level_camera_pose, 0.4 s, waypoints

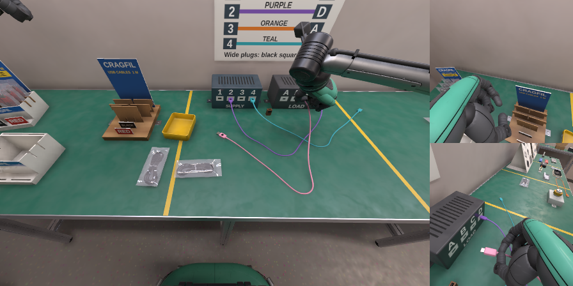R 279 282 411, -2 90 44, 100 0 4, 0, tips 18 40 107, 19 51 108, 7 45 63, -10 43 56, -22 42 51. L -336 68 355, 34 90 26, 63 -1 -78, 5, tips 17 -32 107, 18 -61 108, 6 -44 74, -10 -40 66, -22 -39 59. Base. Head 0 35. Camera 390, 0 76 65, 100 0 0
R570570353498590544600500504000t500500500i500500500m500500500r500500500l500500500 L416517339534590526563499422005t500500500i500500500m500500500r500500500l500500500 B500500500 E500500

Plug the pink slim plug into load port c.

R584581357510590543598499479000t501511493i502490493 Lt501500500i500499500l501500500
